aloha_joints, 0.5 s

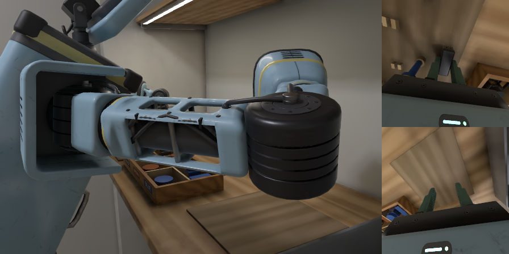R joints 114 68 -70 118 94 -103 71, 441 -341 140, 0 0 -100, -36 -93 0, 48. L joints 126 62 -103 98 -89 81 29, 521 382 37, 0 0 -100, -10 -99 0, 26. Torso joints 351. Base. Camera -32 -761 358, 51 84 -19, 85 -53 -4
[2.198, 1.085, -1.796, 1.706, -1.552, 1.417, 0.511, 0.23, 1.992, 1.185, -1.218, 2.054, 1.642, -1.804, 1.236, 0.44, 0.351, 0.000, 0.000, 0.000]

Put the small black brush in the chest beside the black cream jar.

[2.292, 1.064, -1.776, 1.808, -1.498, 1.504, 0.629, 0.14, 1.991, 1.185, -1.218, 2.054, 1.642, -1.804, 1.235, 0.44, 0.351, 0.000, 0.000, 0.000]
